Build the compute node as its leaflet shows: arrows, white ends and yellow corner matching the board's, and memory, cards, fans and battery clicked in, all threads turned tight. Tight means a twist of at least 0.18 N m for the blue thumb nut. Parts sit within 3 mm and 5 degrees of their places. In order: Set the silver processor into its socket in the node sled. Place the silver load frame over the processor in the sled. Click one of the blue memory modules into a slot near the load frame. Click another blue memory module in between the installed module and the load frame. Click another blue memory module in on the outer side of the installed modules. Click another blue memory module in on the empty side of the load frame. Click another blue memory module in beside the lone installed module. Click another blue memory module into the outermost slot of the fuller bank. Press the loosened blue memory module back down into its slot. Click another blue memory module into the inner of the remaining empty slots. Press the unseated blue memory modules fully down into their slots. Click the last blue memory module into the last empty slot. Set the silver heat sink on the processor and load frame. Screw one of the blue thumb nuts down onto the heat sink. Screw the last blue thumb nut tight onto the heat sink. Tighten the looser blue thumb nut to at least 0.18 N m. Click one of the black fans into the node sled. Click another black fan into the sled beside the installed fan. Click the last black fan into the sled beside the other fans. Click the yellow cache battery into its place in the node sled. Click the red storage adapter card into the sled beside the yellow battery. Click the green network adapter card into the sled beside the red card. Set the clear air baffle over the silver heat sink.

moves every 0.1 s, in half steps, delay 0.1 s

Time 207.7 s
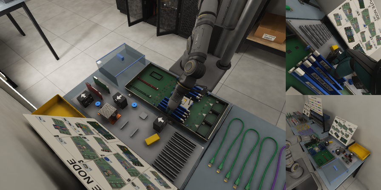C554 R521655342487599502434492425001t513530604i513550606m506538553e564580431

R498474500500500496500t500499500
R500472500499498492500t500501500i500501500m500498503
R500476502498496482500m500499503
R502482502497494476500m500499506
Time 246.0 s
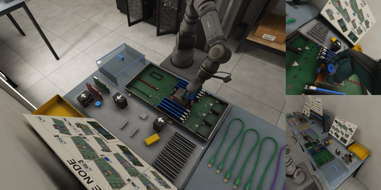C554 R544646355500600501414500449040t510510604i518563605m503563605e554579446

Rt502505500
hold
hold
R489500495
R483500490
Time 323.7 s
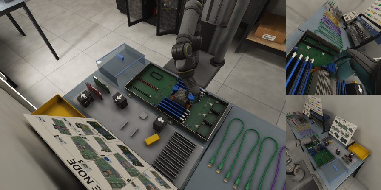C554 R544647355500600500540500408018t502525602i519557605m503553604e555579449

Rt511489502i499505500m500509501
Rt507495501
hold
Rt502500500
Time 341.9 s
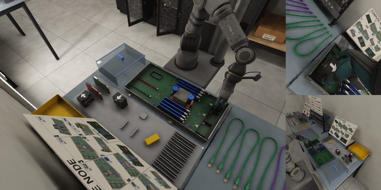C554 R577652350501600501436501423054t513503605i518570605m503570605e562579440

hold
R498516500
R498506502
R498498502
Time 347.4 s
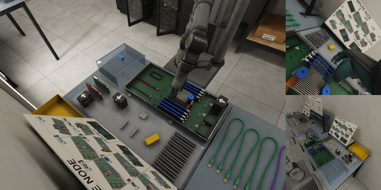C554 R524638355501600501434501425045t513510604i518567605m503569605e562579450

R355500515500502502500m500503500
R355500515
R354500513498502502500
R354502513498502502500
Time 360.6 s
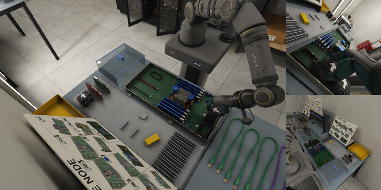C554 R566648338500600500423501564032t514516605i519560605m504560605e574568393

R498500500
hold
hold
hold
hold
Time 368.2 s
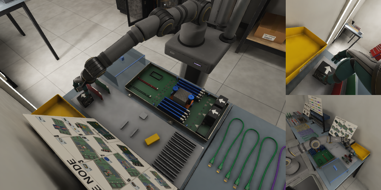C554 R419645366485597481421500561052t512507605i518572605m504572605e511586406

R500516498
R500532496500498500500
R500542496
R500536498
R500522500
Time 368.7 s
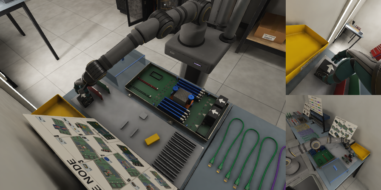C554 R419650366485597481420500560052t512507605i518572605m504572605e511589406

hold
hold
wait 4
R502500500
hold
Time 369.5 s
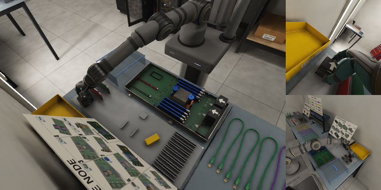C554 R419653366485597481420500560052t512507605i518572605m504572605e510590406

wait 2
Rt500503500i500497500m499497501
Rt500505500i500495500m499495501
Ri500495500
Rt500504500i500495500m500495500
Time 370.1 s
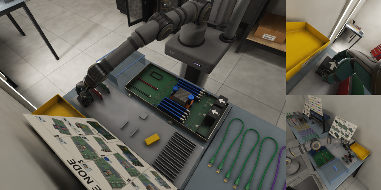C554 R419653366485597481420500560048t512509605i518569605m503570605e511590405

Rt500504500i500495500m500494500
Rt500504500i500495500m500494500
Rt500504500i500495500m500494500
Rt500504500i500495500m500494500
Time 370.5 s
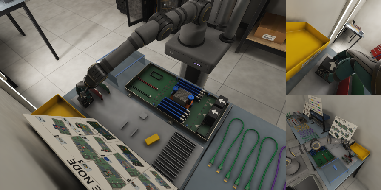C554 R419653366485597481420500560037t513513605i518563605m503563606e511590406

Rt500506499i500497499m500497499
Rt501519496i500490498m500494498
Rt503531490i499482495m501491496
Rt503534488i499480493m501489495
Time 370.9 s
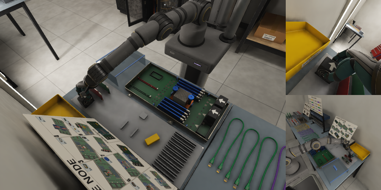C554 R419653366485597481420500560033t513515604i518561605m503561606e511590405

Rt503534488i499478493m501486495
hold
hold
Rm500487496
hold
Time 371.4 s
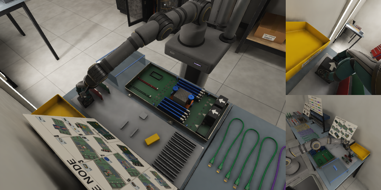C554 R419653366485597481420500560032t513516605i517560605m503560605e511590405

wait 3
R500496502
R500480502
R500460500
R500430500
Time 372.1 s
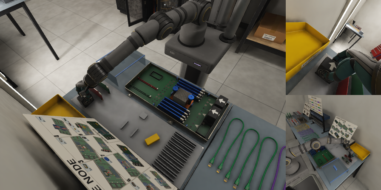C554 R419651366485597481420500560032t513516604i517560605m503560605e511589406

R506406499
R527398493
R556408483
R591438471e564404493
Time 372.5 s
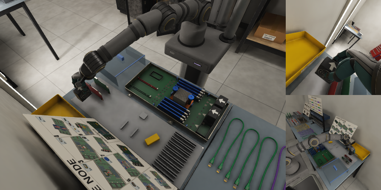C554 R421636365485597480420500560032t513516604i517560605m503560605e513581406

R617468465500502500500
R630490461
R636500460
R636504460
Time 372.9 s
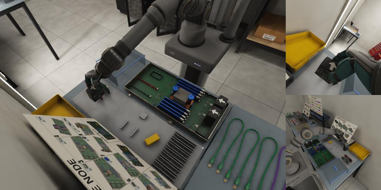C554 R442630358485597480421500561032t513516604i517560605m503560605e526565404

R636506460500502498500
R636506458
R636504460
R636504460502502500500
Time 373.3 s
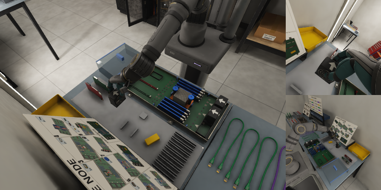C554 R466631351485597480421500561032t513516604i517560605m503560605e539557403

R636504460
R634506458
R634506458500502498500
R634504458
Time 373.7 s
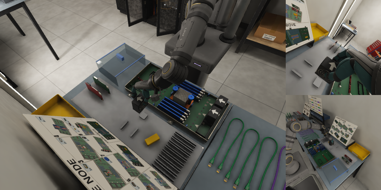C554 R491632343484597481422500562032t513516604i517560605m503560605e551554402

R636504458
R636504460500502500500
R634506460
R634504460e540524479
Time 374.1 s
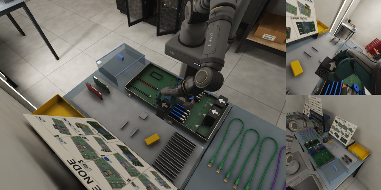C554 R515633336484597481422500563032t513516604i517560605m503560605e560555400

R634504458
R634504458500502498500
R632510461
R617526466
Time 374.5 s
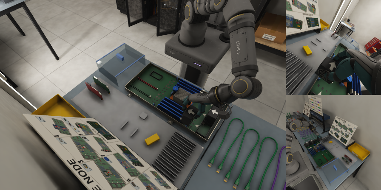C554 R539634328484597481423500564032t513516604i517560605m503560605e567561396

R596544473
R556556483
R525554493
R504536500
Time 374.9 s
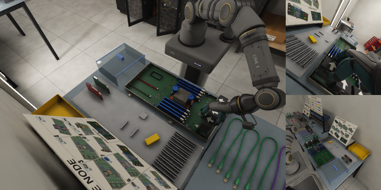C554 R555642323484597481423500564032t513516604i517560605m503560605e574571391

hold
R498502500500500500500
hold
hold
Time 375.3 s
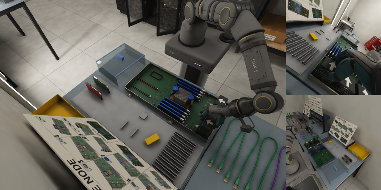C554 R555646323484597481423500564032t513516604i517560605m503560605e574574390

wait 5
R496504502
R494510505t502534488
R494514505
R496514502
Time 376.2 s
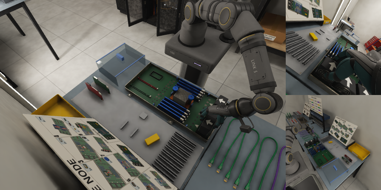C554 R555646323484597481423500564032t513516605i517560605m503560605e574574390

hold
hold
hold
hold
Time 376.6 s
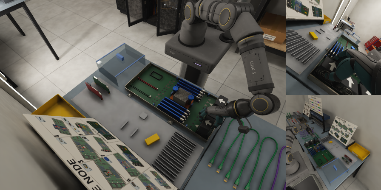C554 R555648324484597481423500564032t511516604i517560605m503561606e574575390

R498498502
hold
hold
hold
hold
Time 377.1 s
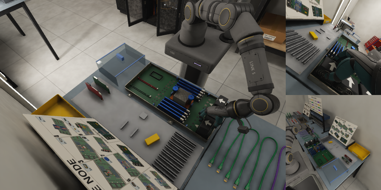C554 R555648324484597481423500564032t511516604i517560605m503561606e574575390

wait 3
R498508500
R498516500
R498524500
R498524500t505534488
R498524502
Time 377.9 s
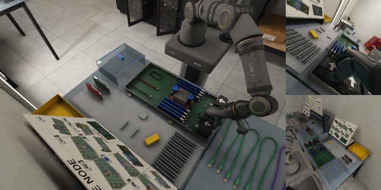C554 R555651324484597481423500564032t511516604i517560605m503561606e574576389

R498526500
R498526500
R498522498
R498514498
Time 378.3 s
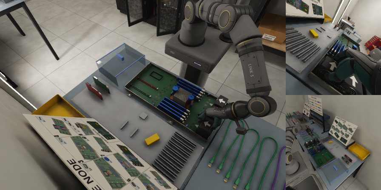C554 R555652324484597480423500564032t512516604i517560605m503560605e575577389

R498504498
R498496498502500498500
R498490498
R498490498
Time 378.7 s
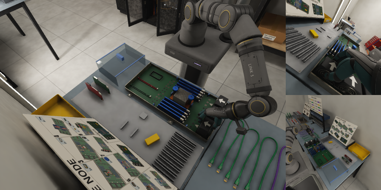C554 R555652324485597481423500564032t512516604i517560605m503561606e575576389

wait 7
Rt502520496i500487497m500492498
Rt500502500i500499500m500499500
Rt500499500i500501500m500501500
Rt500499500i500501500m500501500
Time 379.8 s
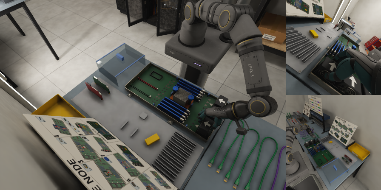C554 R555651324485597481423500564033t511515605i517561605m503561606e574576389

Rt501499500i500502500m500502500
Rt501498500i500502500m500502500
Rt501493499i500508499m501507499
Rt501489500i500512500m501511499
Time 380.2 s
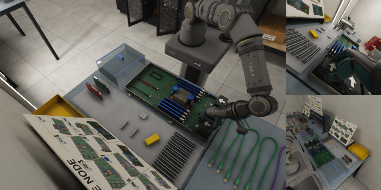C554 R555650324485597481423501564038t511513605i517564606m503564606e574576390

Rt501486500i501516500m500515499
Ri501511500
Ri501505500
Rm500502500
